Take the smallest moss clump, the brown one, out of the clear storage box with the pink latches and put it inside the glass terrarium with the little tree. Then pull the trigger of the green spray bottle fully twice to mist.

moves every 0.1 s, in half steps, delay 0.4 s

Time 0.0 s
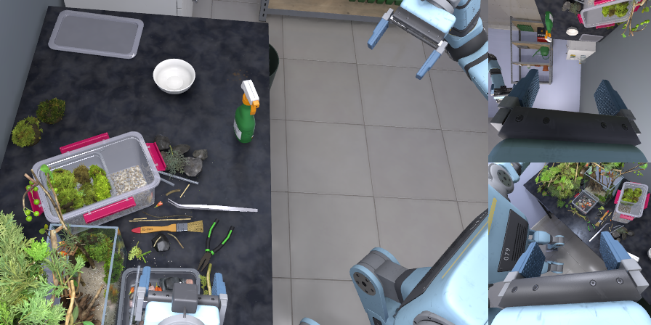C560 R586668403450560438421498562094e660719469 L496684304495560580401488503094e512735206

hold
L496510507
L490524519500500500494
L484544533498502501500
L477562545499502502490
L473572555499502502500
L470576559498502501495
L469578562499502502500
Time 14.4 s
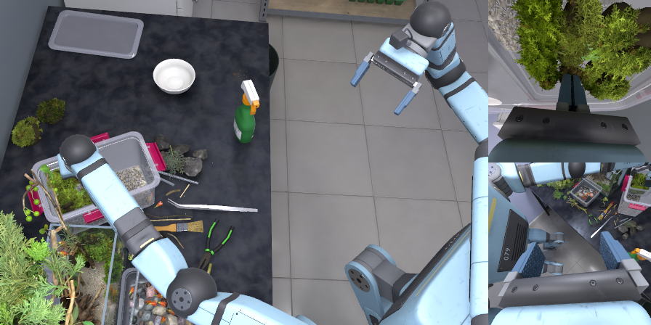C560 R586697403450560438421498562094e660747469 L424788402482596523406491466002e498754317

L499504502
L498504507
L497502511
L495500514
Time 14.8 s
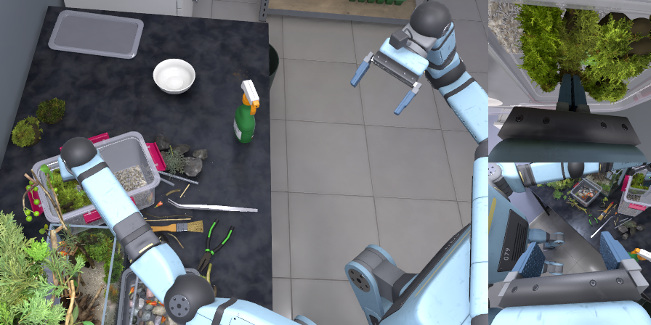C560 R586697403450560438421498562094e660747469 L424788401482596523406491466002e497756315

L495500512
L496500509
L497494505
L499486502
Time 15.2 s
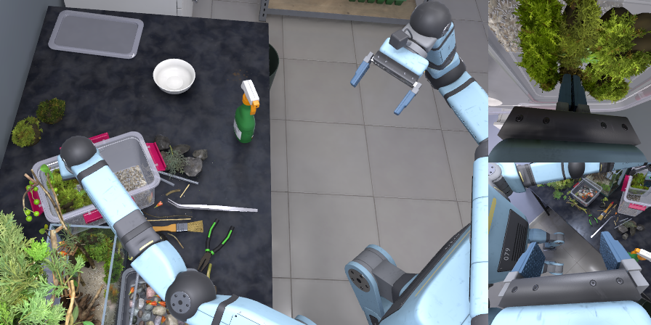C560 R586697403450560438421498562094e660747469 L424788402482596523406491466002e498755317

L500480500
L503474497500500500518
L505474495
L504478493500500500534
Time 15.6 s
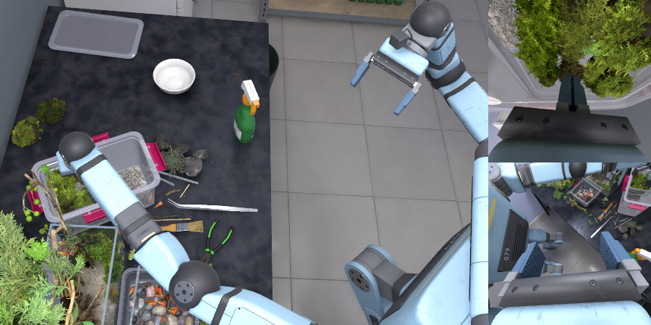C560 R586697403450560438421498562094e660747469 L423787404482596523406491466002e500752321

L505486495
L505492497
hold
L500498500
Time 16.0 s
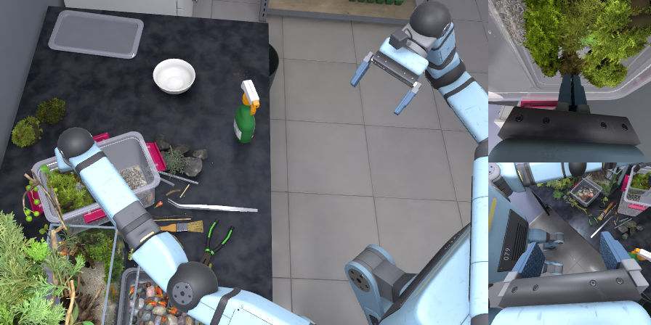C560 R586697403450560438421498562094e660747469 L424782403482596523406491466010e499750319

hold
hold
L500500500500506500505
L500500500499514502500
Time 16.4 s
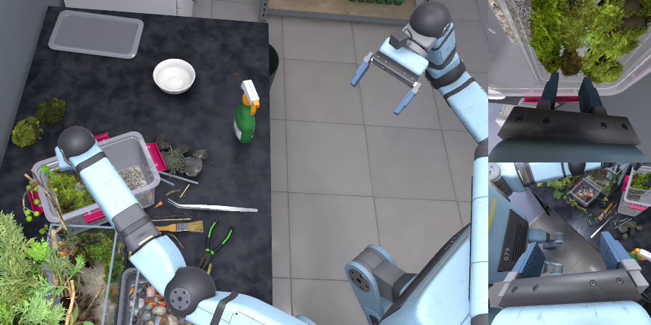C560 R586697403450560438421498562094e660747469 L425780403482596523406491466036e498751317

L502498499495522503500
L502498501493528506500
L502498501491532506500
L502498501491534506500
L502498501491536506500
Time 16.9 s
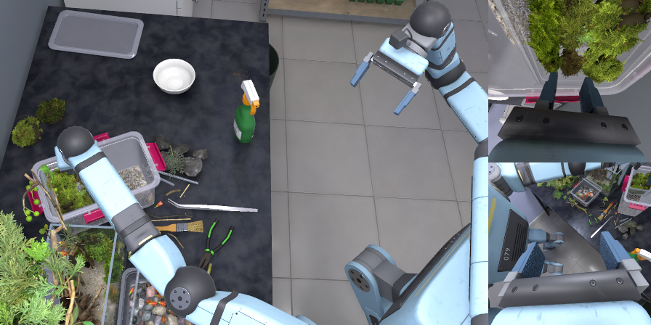C560 R586697403450560438421498562094e660747469 L425780403483596523405490471041e498750317

L502498499491536506500
L502498499491534506500
L502500499493534504500
L500500500493534504500
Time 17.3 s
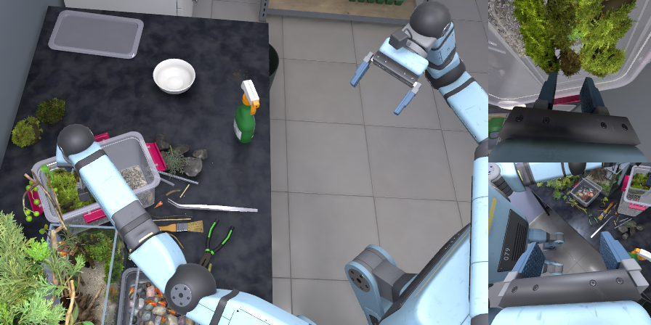C560 R586697403450560438421498562094e660747469 L425779403484596522401484495041e498749318

L500500500491534506500
L500500500491536506500
L500500500491536506500
L499502498491534506500
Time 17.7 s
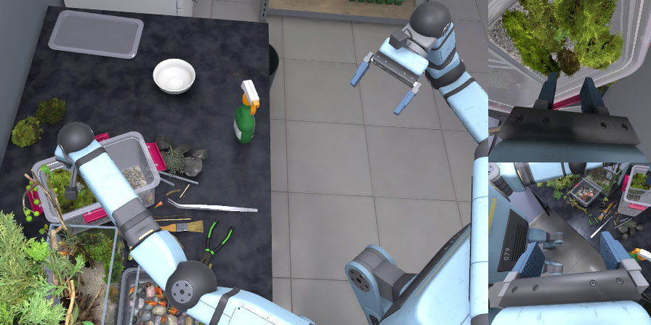C560 R586697403450560438421498562094e660747469 L425779403485597520405481523041e498747319

L499502498491534506500
L498502499493534506500
L498502499493534506500
L497504497491534506500
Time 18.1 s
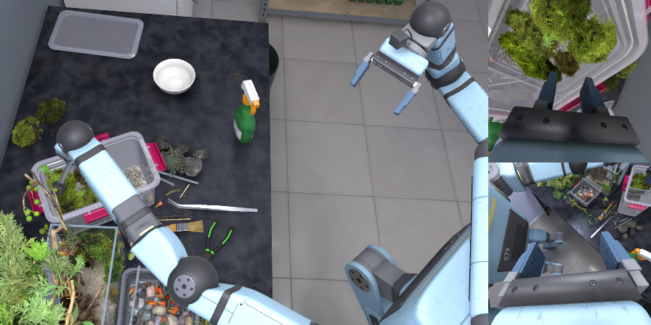C560 R586697403450560438421498562094e660747469 L425779403486597517415479549041e499745321

L498504499491534506500
L499504498493532506500
L499502498493530504500
L498502499495522503500
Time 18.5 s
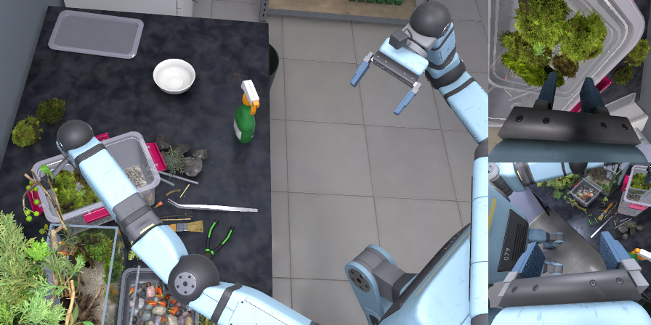C560 R586697403450560438421498562094e660747469 L425779402485598516432479570041e499744322

L500500500497514503500
L499500498498508501500
hold
hold
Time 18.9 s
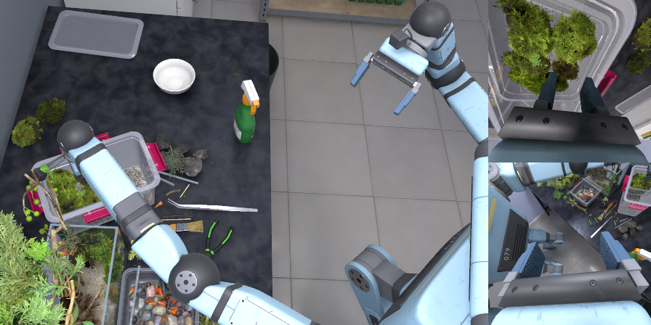C560 R586697403450560438421498562094e660747469 L425780402485598513453481586041e500744323

L501500502
hold
L500502500
L499506498
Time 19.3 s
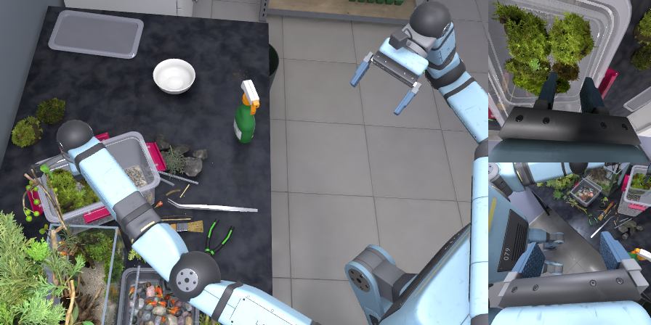C560 R586697403450560438421498562094e660747469 L424780402485598513459482589041e500744323

L498512499
L498516501
L501518502
L498516501
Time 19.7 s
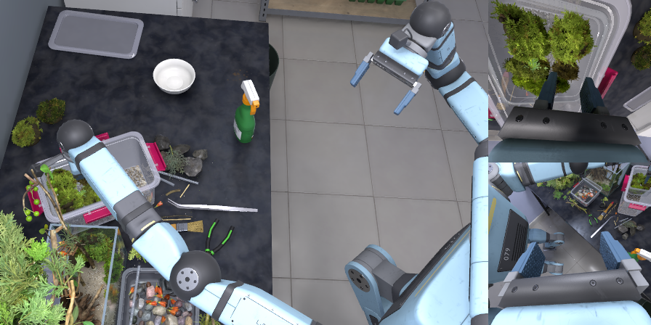C560 R586697403450560438421498562094e660747469 L425780402485598513459482589041e500743323

L498516499
L498514501
L498514501
L500512500
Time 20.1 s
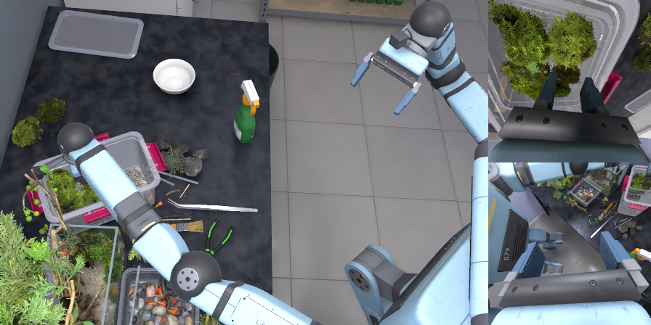C560 R586697403450560438421498562094e660747469 L424784402485598513459482589041e500745323

L499512498
L498508499
L500504500
L500504500501500502497
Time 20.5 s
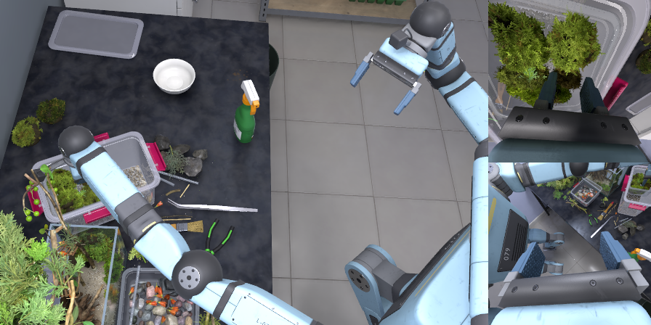C560 R586697403450560438421498562094e660747469 L424787402485598513459482589041e501746324

L498504501500500500509
hold
hold
hold
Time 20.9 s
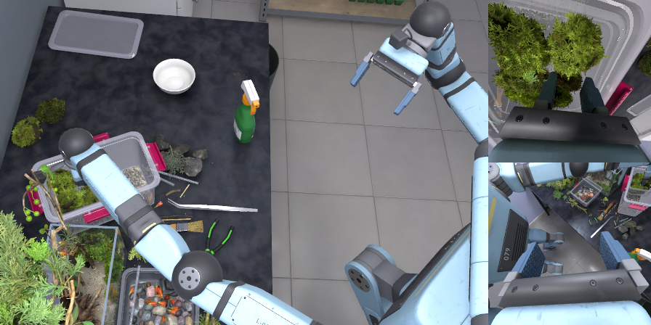C560 R586697403450560438421498562094e660747469 L424788402485598513459482589041e501747324

L500502500
hold
hold
hold
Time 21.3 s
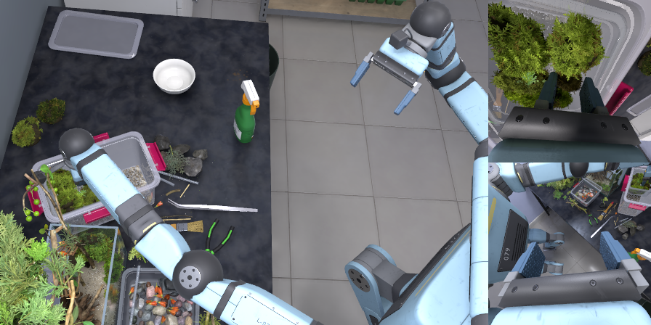C560 R586697403450560438421498562094e660747469 L424789402485598513459482589040e501746325

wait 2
L500504500
L499508498
L499510498
L499510498
L500510500
L498512501
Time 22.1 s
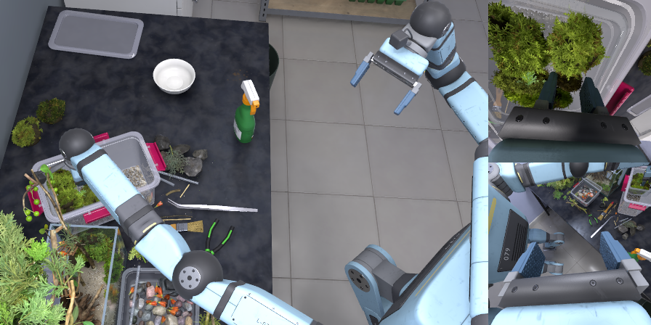C560 R586697403450560438421498562094e660747469 L424789402485598513459482589040e501747324

hold
L500508500
L499508498498500501497
hold
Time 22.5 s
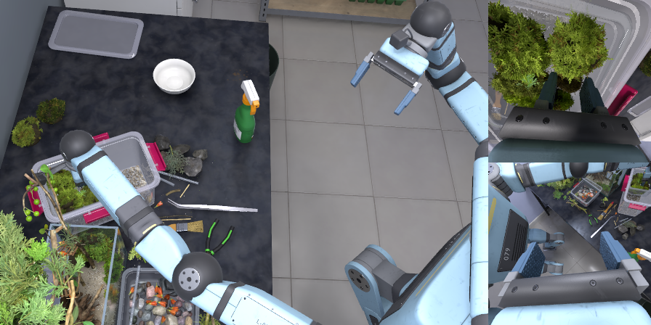C560 R586697403449560438421498562094e660747469 L424790402484598513459481589040e501747324

L500508500500500500497
L500508500500500500497
hold
hold
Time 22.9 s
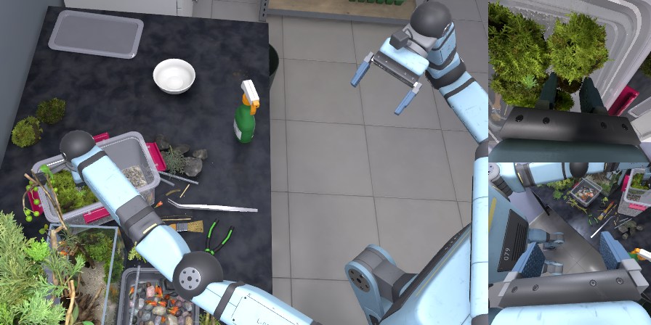C560 R586697403449560438421498562094e660747469 L424791402484598513459482589037e501747324

L500508500499500498497
hold
L500508500499500498497
hold
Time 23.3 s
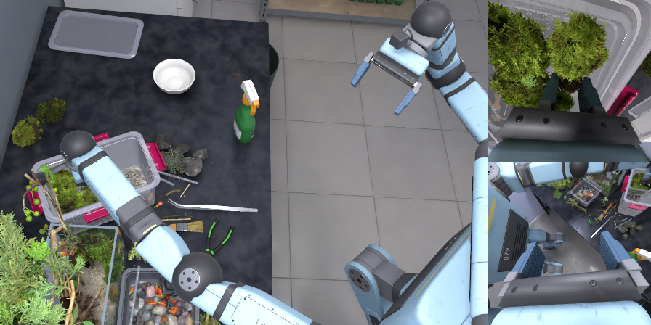C560 R586697403449560438421498562094e660747469 L424791402484598513459481589034e501748324

hold
L500508500500500500497
hold
L498510499498500501497
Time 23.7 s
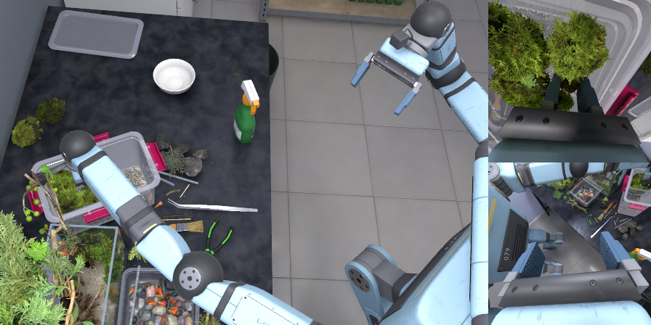C560 R586697403449560438421498562094e660747469 L424791402484598513459481589029e501747324

hold
L500508500
L500508500499500498497
hold
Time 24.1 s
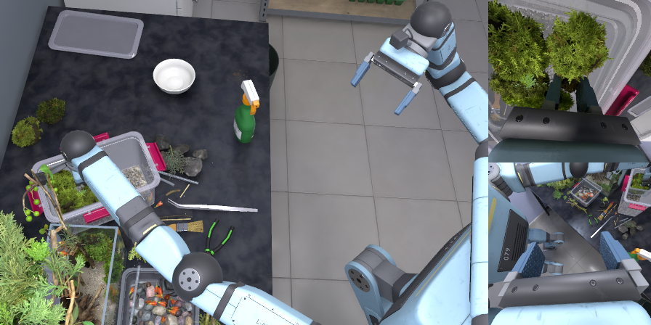C560 R586697403449560438421498562094e660747469 L424791402484598513459481589025e501748324

hold
hold
L500510500500500500497
hold
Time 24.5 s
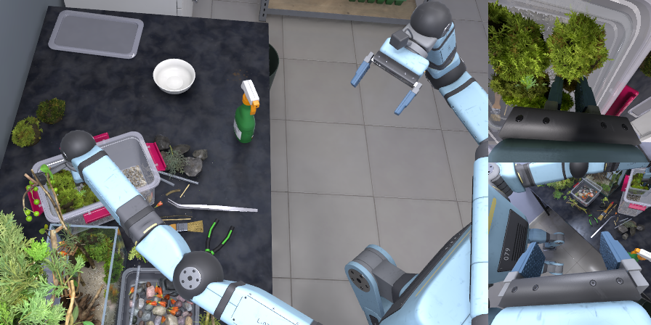C560 R586697403449560438421498562094e660747469 L424791402484598513459481589022e501747325

L500510500499500498497
hold
hold
hold
L498510499498500501497
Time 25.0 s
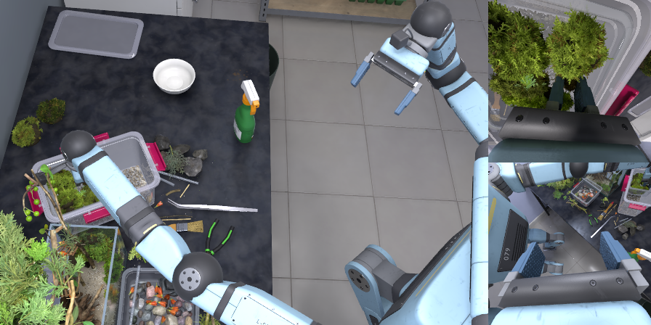C560 R586697403449560438421498562094e660747469 L424791402484598513459481589020e501748324

hold
L500508500499500498497
hold
hold
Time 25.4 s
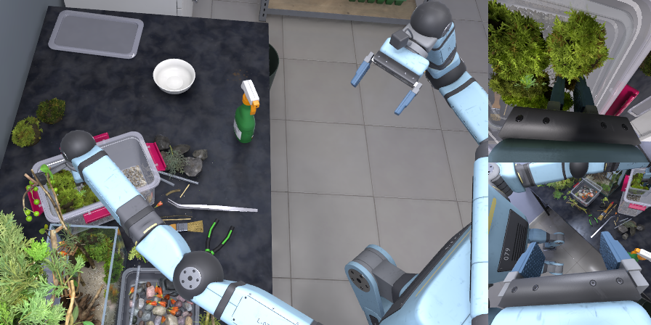C560 R586697403449560438421498562094e660747469 L424791402484598513459481589018e501747325

hold
hold
L498502501500500500500
hold
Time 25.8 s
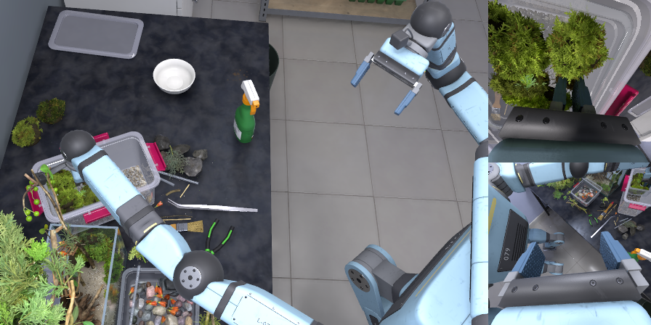C560 R586697403449560438421498562094e660747469 L424790402484598513459481589013e501747325

hold
L500508500
hold
hold
hold
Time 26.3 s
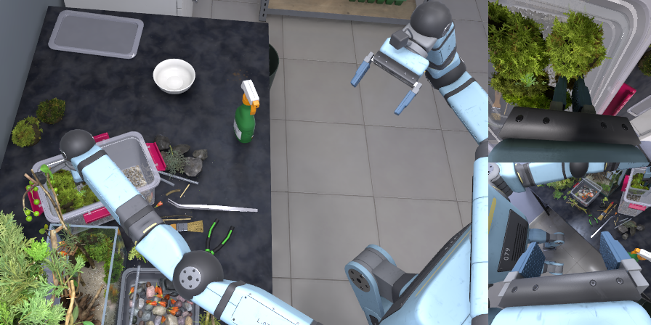C560 R586697403449560438421498562094e660747469 L424790402484598513459481589013e501747325

hold
hold
hold
hold
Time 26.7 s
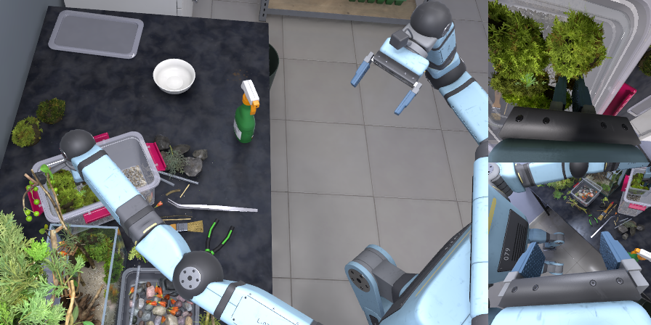C560 R586697403449560438421498562094e660747469 L424790402484598513459481589013e501747324

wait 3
L500502500
L500498500
L499496498
L499496498
L501496496
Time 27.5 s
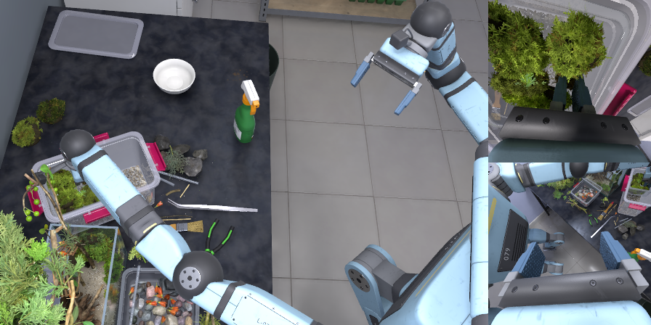C560 R586697403449560438421498562094e660747469 L424790402484598513459481589013e501747324

L503496495498498501500
L502498493
L504498493
L504500491
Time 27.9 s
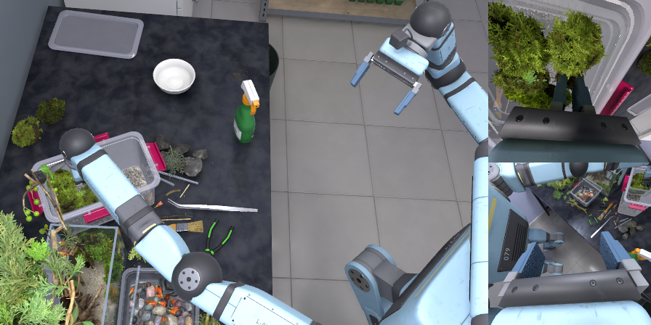C560 R586697403450560438421498562094e660747469 L424788402484598513459481589013e501747324

L504500491
L502500493
L502498493
L503496495
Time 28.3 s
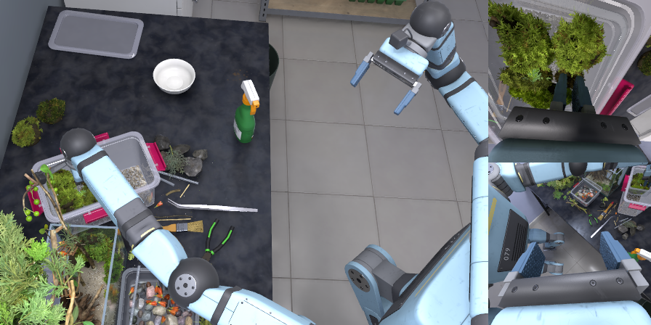C560 R586697403450560438421498562094e660747469 L425787400484598512459482589013e499748320

L501494498
L500488500
L501482502
L500480506
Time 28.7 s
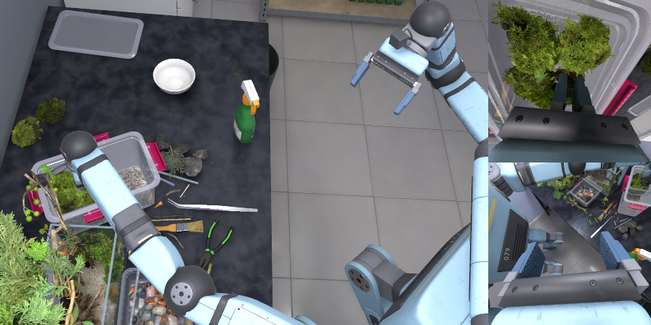C560 R586697403450560438421498562094e660747469 L425787399484598512458482589013e497749317

L498482509500500500517
L497484511
L497488511500500500530
L496492509
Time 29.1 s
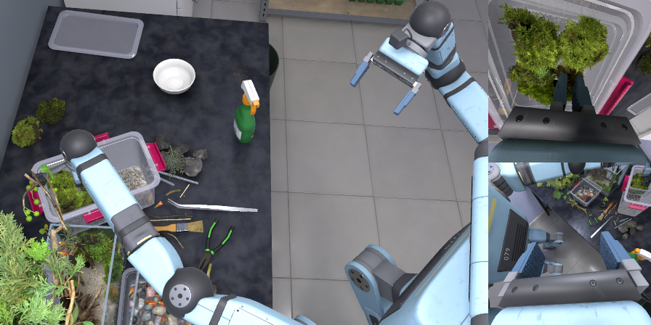C560 R586697403450560438421498562094e660747469 L426785399484598512458482589012e497748316

L498496507
hold
L499500502
hold
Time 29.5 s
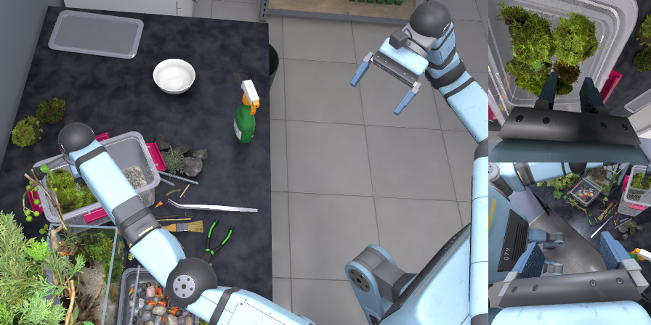C560 R586697403450560438421498562094e660747469 L425781401484598512458482589042e499745320

L500500500
hold
L500502500500500500497
L501504502
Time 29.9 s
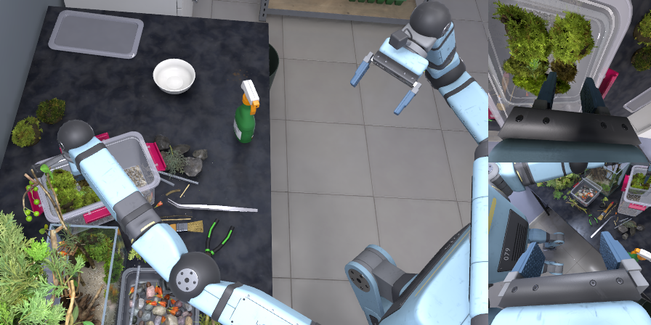C560 R586697403450560438421498562094e660747469 L424781402484598512458482589042e500743323

L499510502
L496514501
L498516501
L498516501
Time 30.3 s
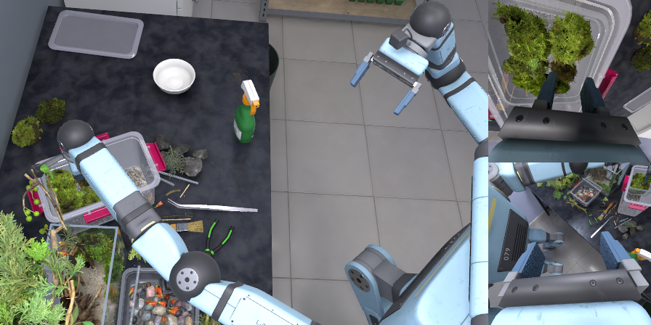C560 R586697403450560438421498562094e660747469 L424781402484598512459482589042e500743323

L498516499
L498514499
L498512499
L500512500
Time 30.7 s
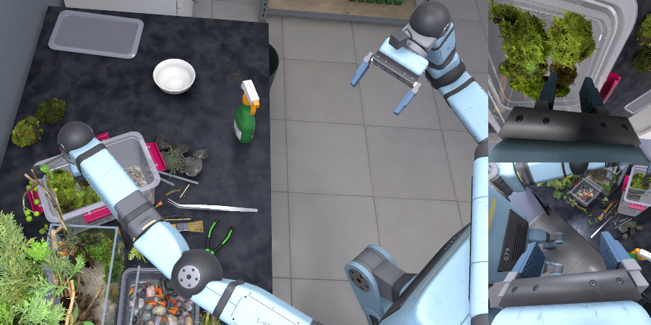C560 R586697403450560438421498562094e660747469 L424783402484598512459482589039e501744324

L500510500
L500510500
L500508500
L499506498
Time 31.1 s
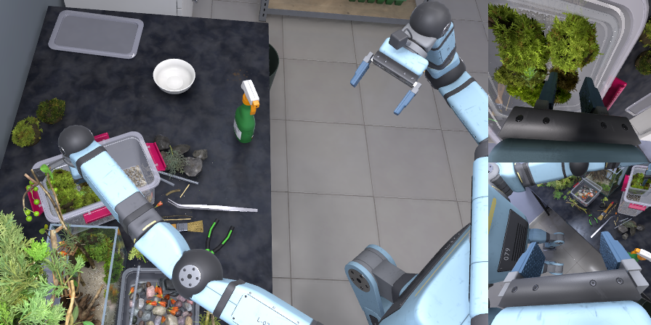C560 R586697403450560438421498562094e660747469 L424786402484598512459482589039e501745325

L499504498
L500504500
hold
hold
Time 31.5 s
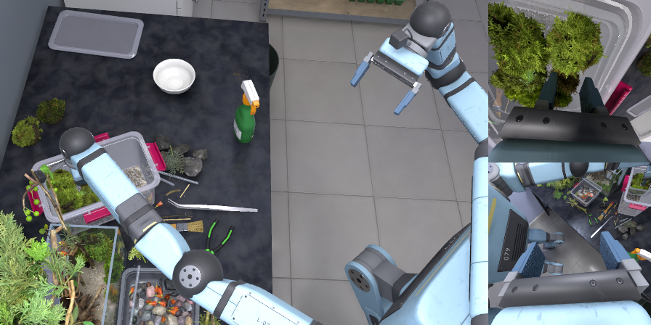C560 R586697403450560438421498562094e660747469 L424788402484598512459482589039e501746325

hold
L498504501
L498508501
L498512501
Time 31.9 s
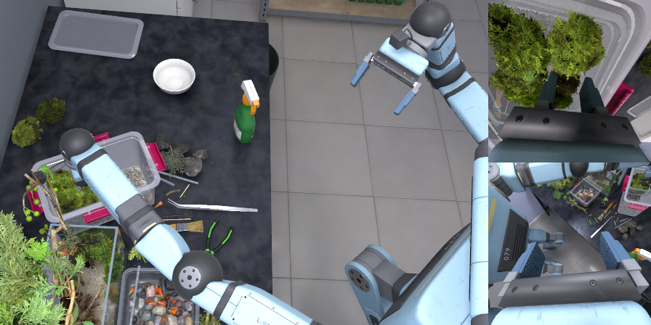C560 R586697403450560438421498562094e660747469 L424789402484598512459482589039e501746324

L500514500
L500512500
L498512501
hold
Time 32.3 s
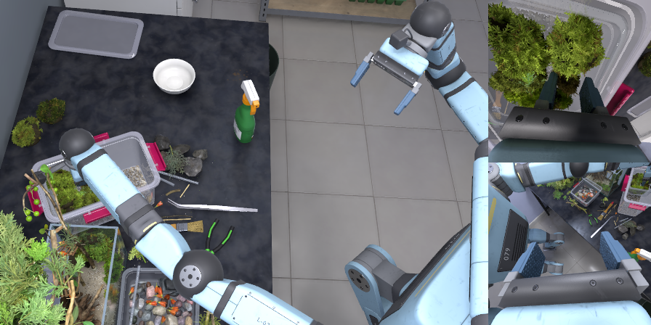C560 R586697403450560438421498562094e660747469 L424789402484598512459482589039e501746325

L500510500
L500508500500500500497
hold
hold
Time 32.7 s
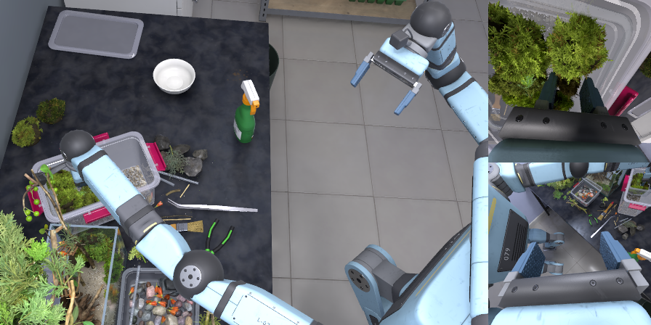C560 R586697403449560438421498562094e660747469 L423791402484598512459482589039e501747325

L498508501499500498497
hold
L501506502
hold
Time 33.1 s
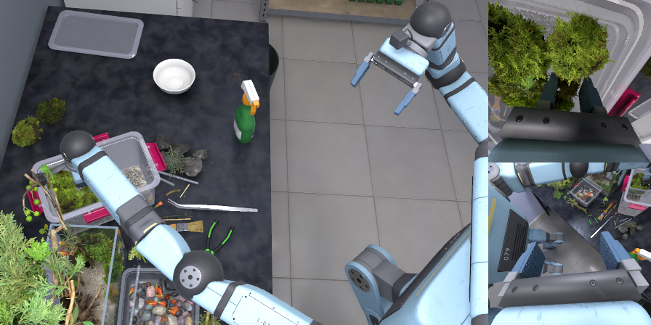C560 R586697403450560438421498562094e660747469 L424791401484598512459482589037e501747325

L500506500500500500497
hold
L500508500502500499497
hold
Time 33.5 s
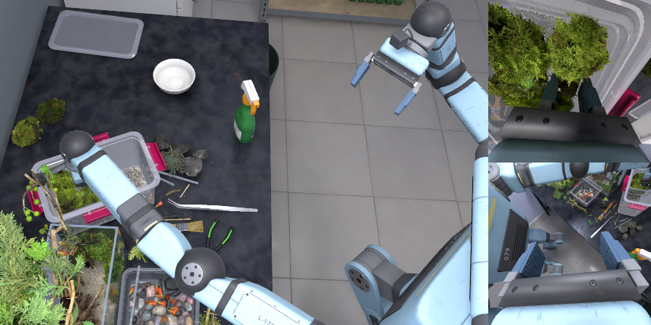C560 R586697403449560438421498562094e660747469 L423791401484598512459483589034e502747326

L498506501500500500500
hold
L501506502500500500497
hold
